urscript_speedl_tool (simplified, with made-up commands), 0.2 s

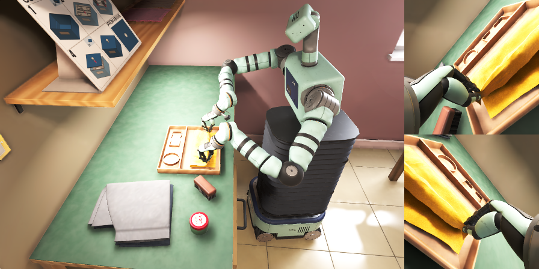R 10 828 1072, 0 100 0, -100 0 7, 0, tips 14 32 104, 18 41 105, 6 40 104. L -6 830 852, 0 100 0, 100 0 -7, 0, tips 13 -28 104, 18 -38 104, 4 -35 103. Base. Camera 879, -2 63 78, 100 3 0

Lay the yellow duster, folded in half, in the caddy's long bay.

right: speedl(in_tool([0.002, -0.014, 0.014, 0.00, 0.00, 0.00]), a=5)
right: rq_move(255)
right: set_thumb([0.000, 0.000, 0.000])
right: set_index([0.000, 0.000, 0.000])
right: set_middle([0.000, 0.000, 0.000])
left: speedl(in_tool([0.005, 0.027, 0.015, 0.00, 0.00, 0.00]), a=5)
left: rq_move(255)
left: set_thumb([0.000, 0.000, 0.000])
left: set_index([0.000, 0.000, 0.000])
left: set_middle([0.000, 0.000, 0.000])
set_base([0.000, 0.000, 0.00])
